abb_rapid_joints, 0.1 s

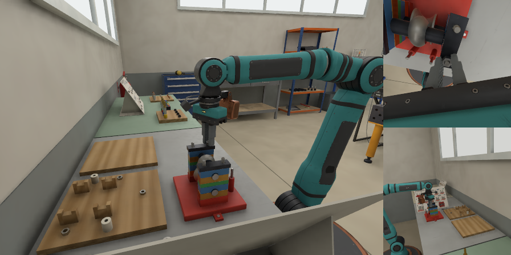R joints 4 -19 111 0 87 149, 461 -26 1014, 0 0 -100, 45 -89 0, 16. Base. Camera 666 551 1282, -23 -91 -34, -97 25 -1
MoveAbsJ [3.7,-18.9,111.4,0.0,87.4,149.3], vmax, fine, tool0;
g_MoveTo 16.1;
Set_base [0.0,0.0,0.0];

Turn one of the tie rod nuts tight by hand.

MoveAbsJ [3.8,-18.8,111.4,0.0,87.4,149.9], vmax, fine, tool0;
g_MoveTo 0.0;
Set_base [-0.1,0.0,0.0];
